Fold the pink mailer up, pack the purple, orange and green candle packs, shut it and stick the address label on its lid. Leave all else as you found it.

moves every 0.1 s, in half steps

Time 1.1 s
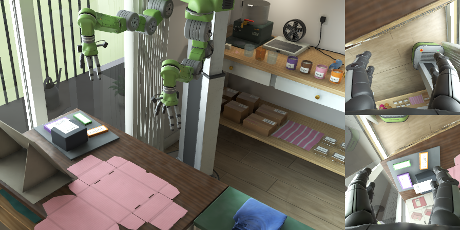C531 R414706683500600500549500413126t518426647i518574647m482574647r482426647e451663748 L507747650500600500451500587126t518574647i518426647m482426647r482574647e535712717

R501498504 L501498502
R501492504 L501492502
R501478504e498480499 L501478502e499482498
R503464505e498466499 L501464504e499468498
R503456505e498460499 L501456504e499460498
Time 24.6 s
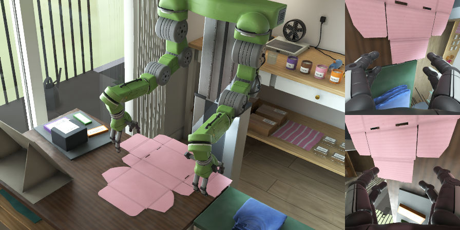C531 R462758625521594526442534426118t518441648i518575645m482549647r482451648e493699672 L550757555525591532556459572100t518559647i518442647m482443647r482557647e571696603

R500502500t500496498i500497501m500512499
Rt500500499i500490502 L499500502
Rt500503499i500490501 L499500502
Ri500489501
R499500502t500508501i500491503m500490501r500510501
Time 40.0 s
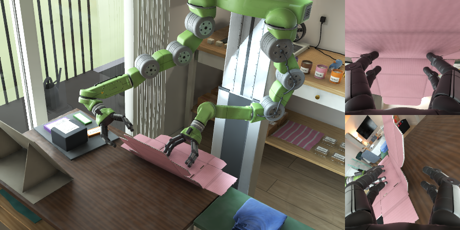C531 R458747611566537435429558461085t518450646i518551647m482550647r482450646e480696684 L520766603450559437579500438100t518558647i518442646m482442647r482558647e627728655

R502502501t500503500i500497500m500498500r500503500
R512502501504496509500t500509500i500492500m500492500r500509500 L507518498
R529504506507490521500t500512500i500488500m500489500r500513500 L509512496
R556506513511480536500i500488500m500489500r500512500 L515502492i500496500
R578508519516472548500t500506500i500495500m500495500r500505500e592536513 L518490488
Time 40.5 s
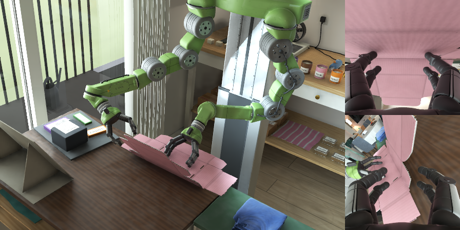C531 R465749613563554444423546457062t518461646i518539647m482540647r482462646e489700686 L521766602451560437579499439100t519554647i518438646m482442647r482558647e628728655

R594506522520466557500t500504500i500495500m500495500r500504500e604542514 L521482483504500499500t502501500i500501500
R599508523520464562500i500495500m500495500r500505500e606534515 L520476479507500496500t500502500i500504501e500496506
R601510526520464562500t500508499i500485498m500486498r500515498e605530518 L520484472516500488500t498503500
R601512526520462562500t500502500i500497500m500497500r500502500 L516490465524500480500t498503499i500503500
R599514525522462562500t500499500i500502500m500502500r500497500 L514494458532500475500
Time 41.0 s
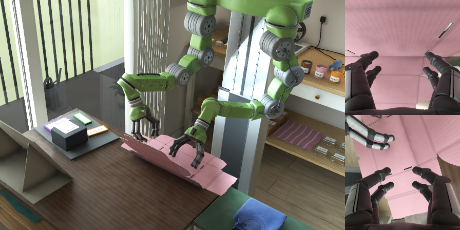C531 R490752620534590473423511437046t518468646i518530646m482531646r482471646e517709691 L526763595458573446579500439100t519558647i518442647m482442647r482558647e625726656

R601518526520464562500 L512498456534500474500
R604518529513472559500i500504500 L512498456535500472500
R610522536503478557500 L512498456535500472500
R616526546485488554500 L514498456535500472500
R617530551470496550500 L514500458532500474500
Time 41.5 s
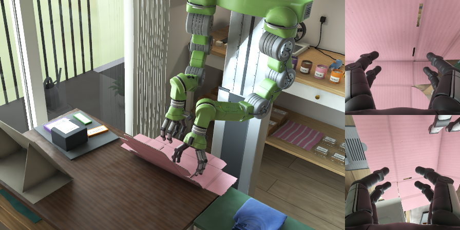C531 R516758630487596476439473425055t518465646i518535646m482536647r482465646e539719712 L530763583478594473579501438100t519558646i518442646m482442647r482558647e607721646

R603534549466500542500e503526648 L512502464527500476500
R581538539469500531500 L507508473522498481500
R552546521478500519500 L505514483513498489500
R528548505489500509500 L503516490505500495500
R513542499 L503516497
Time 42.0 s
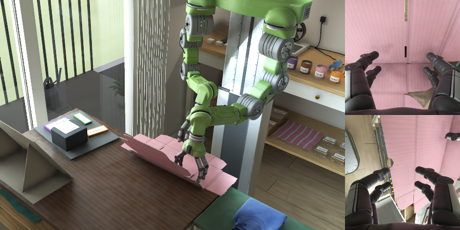C531 R531768636467585459448447433055t518465646i518535646m482536647r482465646e535723736 L532767578489598486579500438100t519558646i518442646m482442647r482558647e597717636

R509528498 L502510501500500500500
R506514502
hold
L501500502
hold
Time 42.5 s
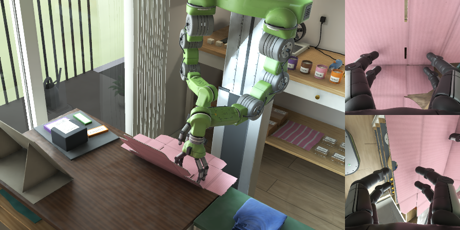C531 R532771635467585459448447433055t518465646i518535646m482536647r482465646e535724736 L532768578489598486579500439100t519558646i518442646m482442647r482558647e597718636

hold
hold
L502504501
R502498501 L501508502
R500498500 L501514502
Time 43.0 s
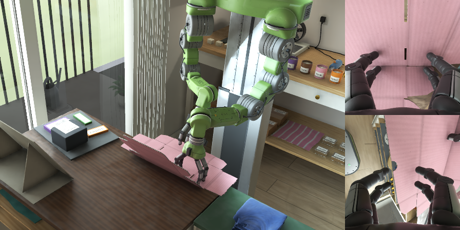C531 R532771635467585459448447433055t518465646i518535646m482536647r482465646e535724736 L532769578489598486579500439100t519558646i518442646m482442647r482558647e597718636

R497500495 L501520502
R489500487 L502524501
R482498476 L502528501t500499501i500499501
R475492468501500498500
R472482465501500496500
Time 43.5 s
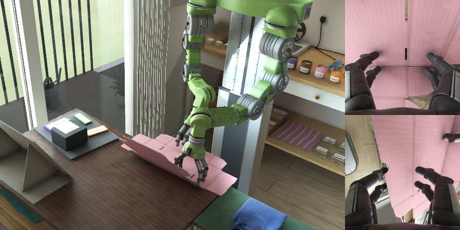C531 R528770631468585459447448433058t518462646i518535646m482536647r482465646e537725733 L532769578489598486579501439100t519559646i518443646m482442647r482558647e597718635

R474466468504500493500 Lt500498501
R475452468507500489500t500505500 Li500499502
R475446464508500486500t500509500 Li500499502
R471448461509500484500t500509500i500490499m500489499r500510499
R465458455509500484500t500517498i500477495m500477495r500524495 Lt499498501
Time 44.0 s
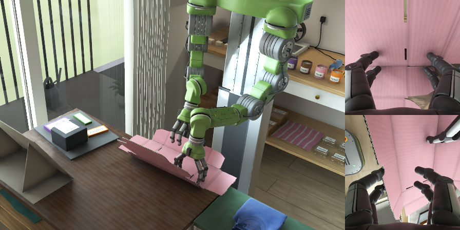C531 R522759624479591464443459429054t518462647i518531646m482531646r482465646e540723721 L531769578488598486580501440101t519558646i518442647m482442647r482558647e596718635

R460470450511500484500t500522495i500468490m500468489r500535489 L505530504t499498501
R459482447510500486500t500512497i500482494m500483494r500524493 Lt499498501
R459490447509500488500t500510499i500491499m500491499r500518496
R463502453509500490500t500494503i500520507m500520507r500488504
R468508458508500492500t500488503i500526507m500526507r500477505
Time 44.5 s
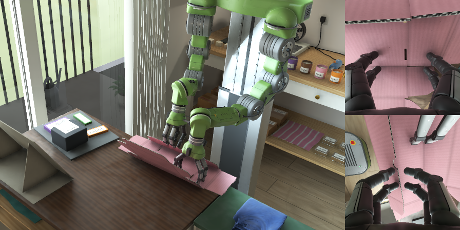C531 R513756612489596473439472426025t518476645i518516644m482516644r482481644e537720701 L531768578489598486580501440101t519558647i518441647m482442647r482558647e596718635

R477514471508498494500t500487502i500525505m500524505r500473504
R485516479505498495500r500477502 Li500501500
R491512487502500499500t500496500r500486500
R494508492r500501500
Rr500508500
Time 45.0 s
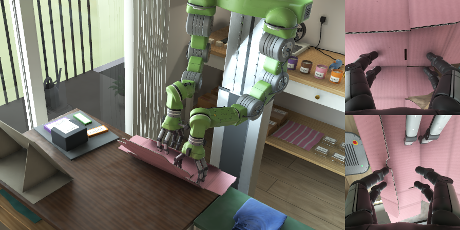C531 R510758608492597476439476425055t518464646i518535647m482535647r482456647e535719694 L531769578489598486580500440101t519558647i518441646m482442647r482558647e596718635

R499504498500500500500t500499501r500510500
hold
Rr500506499
Rr500507499
Rr500507499 Lt499498501i500502502
Rr500507499
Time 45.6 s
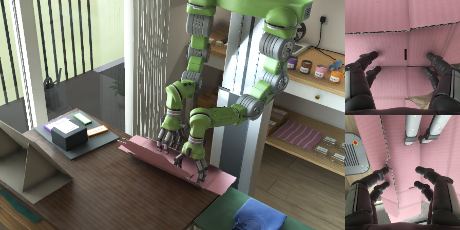C531 R510758608493597476438477425056t518464647i518535647m482535647r482461647e534718694 L531769578489598486580500440101t519558647i518441646m482442647r482558647e596718635

Rr500508499
R503500503499500504500r500508499
R511496513496500505500t501500500r500509499 Li500502501
R523490529492500508500t500501500
R534488542489502511500t500501500 Li500503501
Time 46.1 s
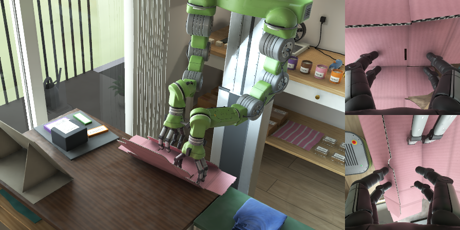C531 R512757611490596474439473425056t519464647i518535647m482535647r482468646e536719699 L531769578489598486580501440101t518558647i518441647m482442647r482558647e596718635

R544496551488502513500
R544504551488502513500r500500501
R534510541491500510500r500499501
R524510527496500507500r500497501 Lt499497500
R511506511r500496500
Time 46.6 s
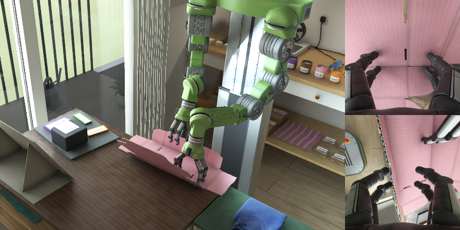C531 R521757623480592465442460429055t519465647i518535647m482535647r482469647e540722717 L531769578489598486580501440101t518559647i518442646m482442647r482558647e596718635

Rr500496500
Re500510500 Lt499497501
hold
hold
R502494501 L505524504i500504501
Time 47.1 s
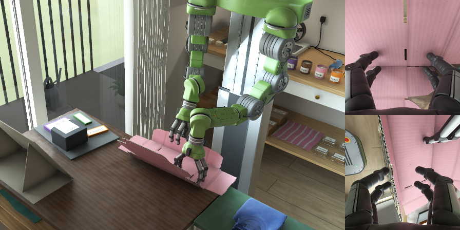C531 R522757623480592466442460429055t519465647i518535647m482535647r482465647e540722718 L531769578489598486580501440101t518558646i518441646m482442647r482558647e596718635

R503486503 L505518504
R507476506 L506506502t499497501
R510468509 L510492501t499500501i500501502m500497500r500503500
R511462513 L524474490t500507501i500495502m500491500r500508500
R510460515500498500500t500503500i500497500m500497500r500503500e499494502 L539460480t501513500i500486500m500486500r500514500
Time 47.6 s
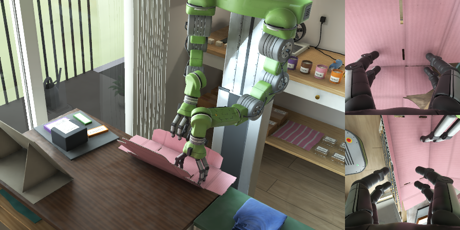C531 R523751625480592466442461429055t519465647i518535647m482535647r482465647e540721719 L534767577489599487579500439102t517559647i518441648m482439647r482561647e598717636

R505464512501488502500t500509500i500491500m500491500r500508500e501498496 L557454468502498501500t501518498i500482497m500483498r500517498
R497474503503478505500t500506500i500494500m500495500r500505500 L566458462506492500500t501519494i500481493m500483494r500517494
R483484493505466505500t500509498i500487497m500487497r500513498 L562466463516478500500t500518491i500481490m500483491r500517491
R474492489506456508500t500503500i500498500m500497500r500502500 L554480471529464502500t500517488i500481488m500482488r500518488
R469496485508452508500t500505500i500495500m500495500r500505500 L542488476538450504500t500518486i500480487m500480487r500520487
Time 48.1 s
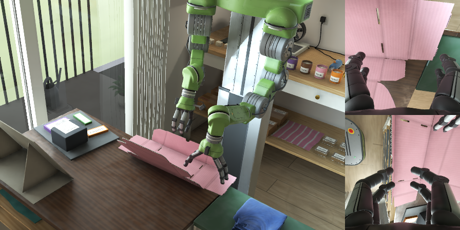C531 R521745625484592464462461416034t519475646i518524646m482524646r482475646e540720716 L549757569489599496587508452126t518587639i518413639m482413639r482587639e601712631

R467498485508450510500t500507499i500491498m500491498r500509498 L534494482545444504500t500515488i500484490m500484490r500516490
R467498485508448510500t500518494i500474491m500475491r500525491 L531496486546440504500r500510493
R471498484506448508500t500501500i500498500m500498500r500501500 L532496488546440504500t500503497
R476500481505448505500t500495502i500507503m500508503r500493503 L534498489548440507500i500500499
R482502476503448503500m500514505 L534498489548440507500
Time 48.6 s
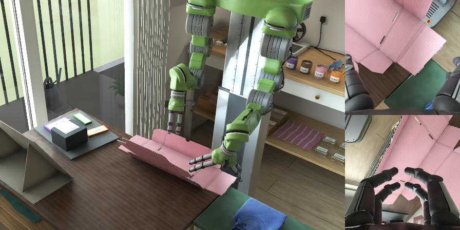C531 R513744620495593465507465407019t519481645i518516645m482515645r482483645e538720708 L557756565477593529597521510126t518601627i518398629m482397629r482602629e603701618

R490504470502448501500 L534498489546440504500
R495506465501448496500 L534498489546440504500e525482461
R500508463502448494500 L532500490546440506500e530492467
R502508461500448494500e471492446 L531502492544444506500e532500475
R502508461500448494500e470492444 L521504498540452507500e528514483
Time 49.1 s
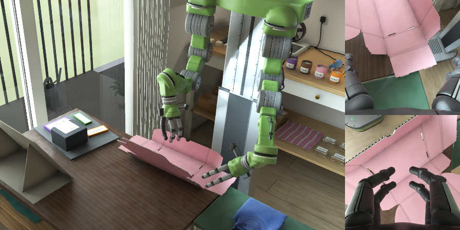C531 R513746610514594468549465420029t519477647i518522647m482523647r482477647e532718695 L565756563451575545575509565126t518601627i518400630m482397629r482602629e610696609

R502510463500448494500e468490442 L510510503533464509500
R503514466500456494500 L493516509524478511500
R503524474499464496500 L480522513516490511500
R502538484501478498500 L471524515511498511500
R502548492501490498500 L471524517509500513500
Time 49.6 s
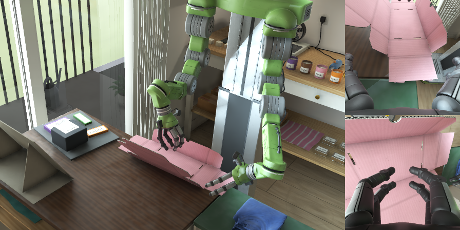C531 R514752602529593477572463442029t519477647i518522647m482523647r482477647e526717684 L562760564437559550561499579126t518601627i518400630m482397629r482602629e612701607

R503554497 L471524517507500512500
R504552501 L474522518508500510500
R503540503498500501500 L480516513506500508500
R501526502 L487510509503500505500
L493504504
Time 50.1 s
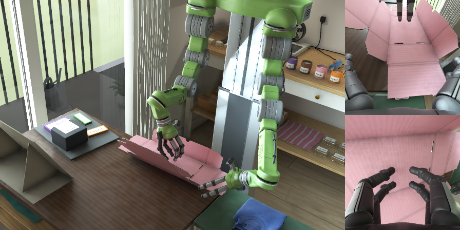C531 R515764601530593477573463443029t519477647i518522647m482523647r482477647e527721685 L556765567432550553562500579126t518601627i518400630m482397629r482602629e610704604

R499502502
hold
hold
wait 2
L501498504
R499498504 L498498506
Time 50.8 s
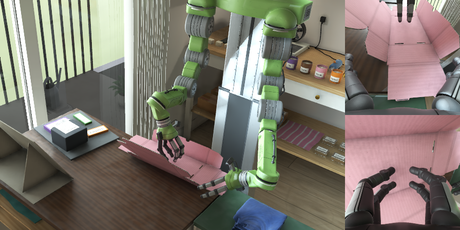C531 R515765601529593477573463443029t519477647i518522647m482523647r482477647e527721685 L555765567432550553562500579126t518601627i518400630m482397629r482602629e610704604

hold
hold
hold
R499502504500496500500e499486498 L502502507502504501500
R500506506500490500500e497486497 L506506510502508501500
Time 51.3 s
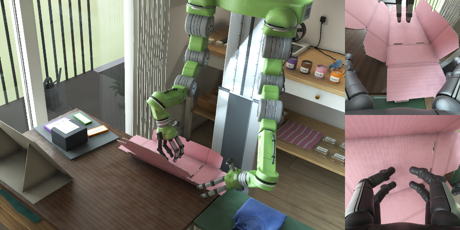C531 R514765602530593478574463445029t519477647i518522647m482523647r482477647e527720685 L555766568433550555563499578126t518601627i518400630m482397629r482602629e610703604

R500512506500488500500e499490498 L499508512499510502500e494506492
R500518506500490500500e499496498 L489510518498508499500e491516504
R501516504500494500500 L479504523e488512513
R499516504 L474500528500502500500e489510518
R501516504 L480500528499502502500
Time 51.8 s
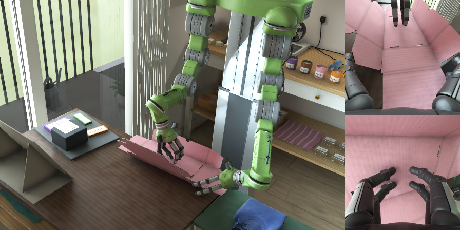C531 R514768602531593480578463449026t519480645i518522647m482523647r482479646e527719685 L551767573436550558567500574126t518601627i518400630m482397629r482602629e608705605

R501516502t500497501 L491502526497502503500
Rt500495502r500497501 L504506530495504505500
Rt500494502r500496501 L515508535492506508500i500498499
Rt499493503r500495502 L519512538492506506500i500498499
Rt499492503r500495502e501514502 L512514539495500505500e505506520
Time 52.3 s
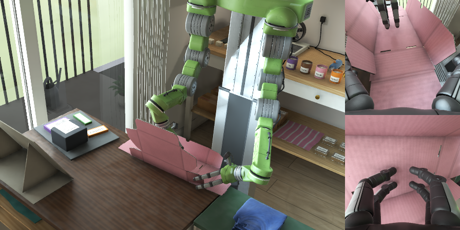C531 R514768602531593480578463449026t519481645i518522647m482523647r482480646e526719684 L554769580434550556568509573126t518601627i518394626m482397629r482602629e610709615

Rt499492503r500494502 L498508529497492503500i500502502
Rt499491503e501506502 L487504523499484502500t500497502i500504503m500503502r500497502e511518551
Rt499490503r500494502 L486500515502484501500t500492507m500510506r500490506
Rr500493502 L490498508502488499500t500488510m500513508r500487509
Rt499489503 L494496500503492497500t500488510m500511507r500487508
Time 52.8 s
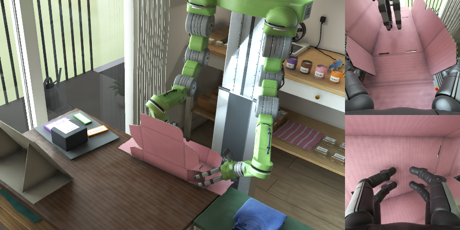C531 R514768602531593480578463449027t519480645i518522647m482523647r482479646e526720684 L552769584427550547559510580126t518593634i518399629m482408635r482592635e612711625

Rt499489504r500493502 L496496499503496497500t500502499m500510507r500489508
Rt499488504r500492502 L497494497503498497500t500505495m500511507r500490506
L497494497503498497500m500514508r500488507
L497492495503498497500m500514507r500487506
Rt499488503 L499492496503498497500t500499501i500501501m500501500r500499500
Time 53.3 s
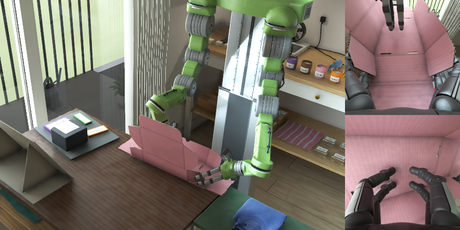C531 R514768602531593480578463449028t519479646i518522647m482523647r482478646e526719684 L551767583428550547557506582126t518596631i518399629m482425645r482576645e612710624

Rt499487503r500492502 L499492496t500494505i500507506m500505502r500495502
L499494496502498499500t500494504
Rt499487504 L497494495503496497500t500493505i500510506m500508503r500493503
R501518504t499486504 L497494495t500494504i500508504m500507503r500492503
L497494495501498496500m500506502r500492503
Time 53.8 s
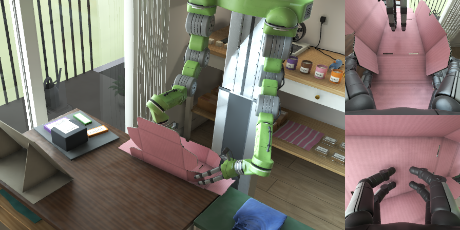C531 R515768602531593480578463449028t519478646i518522647m482523647r482477647e526719684 L551766582428551547556504583126t518589636i518408636m482429647r482572646e612709624

R501518504t499486503 L499492496503498497500t500495503i500503501m500507503r500493503
L499492496t500496503i500507504m500507503r500494503
L499492496502498499500t500494504i500509504m500508502r500493502
L497494497t500493504i500510504m500509502r500492502
Rt499486503 L497496497501498498500t500492504i500510505m500511501r500489501
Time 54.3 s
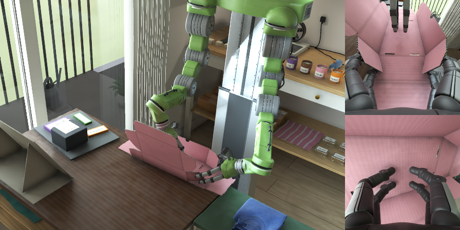C531 R515768602531593480578463449029t518478646i518522647m482523647r482477647e526719684 L551764581428551547555501584126t518580642i518418640m482438650r482563650e612708623

L498498499t500491504i500511505m500512500r500488501
Rr500493502 L498498501t500490505i500512506m500512500r500487501
L497500503502500501500t500483507i500520508m500517498r500482498
L495500503t500484506i500520508m500516498r500482498
Lt500485503i500519506m500515497r500486497
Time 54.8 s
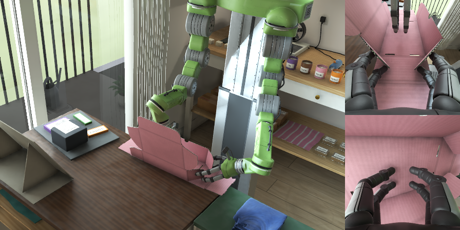C531 R515768602531593480578463449029t518478646i518522647m482523647r482477647e526719684 L551764581428551547554500584111t518563650i518436649m482459648r482541649e612708623

L495502503t500489500r500492498
L495502503t500493497i500506499m500501498r500500498
Rt499487503 L493500502t500493498i500506498m500500499r500499499
L493500504t500492498i500507498m500503499r500497499
L493500504502500501500t500490499i500510498m500506499r500493499
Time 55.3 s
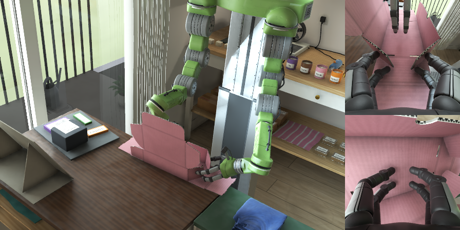C531 R515768602531593480578463449029t518478646i518522647m482523647r482477647e526719684 L550764581428551547554500584093t518553647i518444648m482465646r482535646e611708623

Rr500494502 L493500502501500502500t500490499i500510499m500508499r500492499
L493500502t501490500i500510499m500507499r500492499
Rt499488502 L493500504t501491500i500509499m500507499r500493499
L493500504t500491500i500510500m500506500r500494500
L495500503502500501500t500492500i500510500m500496501r500504501
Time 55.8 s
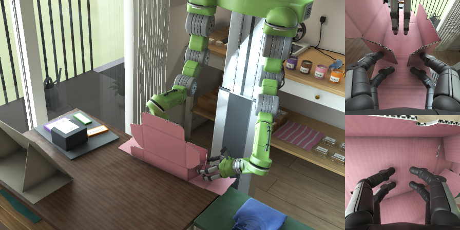C531 R515768602531593480578463449029t518478646i518522647m482523647r482477646e526719684 L549764582427550547554500584072t518542647i518454647m482475645r482525645e611708623

L495500503t500491500i500512500m500495501r500504501
Rt499488503 Lt500490499i500513499m500497500r500503500
Lt500493499i500510499m500499500
Lt500498499i500505499m500497500r500503500
Lt500502500i500501500m500495500r500506500
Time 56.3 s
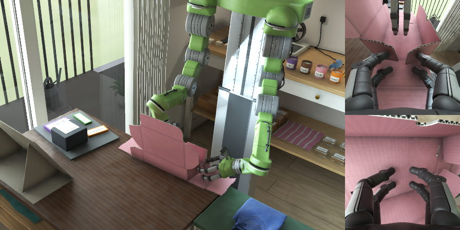C531 R515768602530593480578463449029t518478646i518522647m482523647r482477646e527720684 L549764582427549547554500584052t518534646i518466646m482470646r482530646e611708623

Lt500503501i500498501m500493501r500507501
Lt500503501i500497501m500494501r500506501
Lt500503501i500496501m500495501r500505501
Rt499489503 Lt500502500i500497500
L493500504499500502500i500498500m500497500r500503500
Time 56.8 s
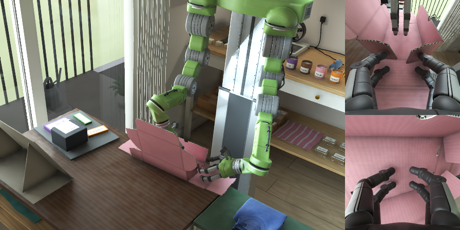C531 R515768602530593480578463449029t518478646i518522647m482523647r482477646e527720684 L549764582427549547554500584062t518539647i518461647m482463647r482538647e611708623

L487500509501500502500m500499500r500501500
L477502516503500505500t500504500i500495500m500494500r500506500
L465502523504500507500t500509500i500491500m500490500r500510500
L457502530506500508500t500510500i500490500r500509500
L452502530506500508500t500503500i500496500m500499500r500501500
